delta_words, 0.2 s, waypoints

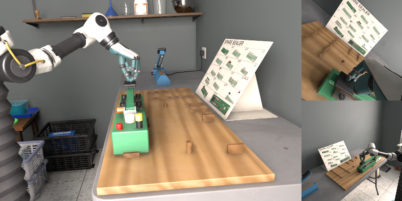R -86 166 926, 0 100 0, 100 0 7, 0, tips 15 42 124, 23 50 125, 6 49 125, -10 40 64, -21 39 57. Base. Camera 315, -1 27 96, 100 5 0

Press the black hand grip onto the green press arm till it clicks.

R down 5 away 1 tipaway 0t500502499i500498499m500499499r500500497l500500497 B499499500
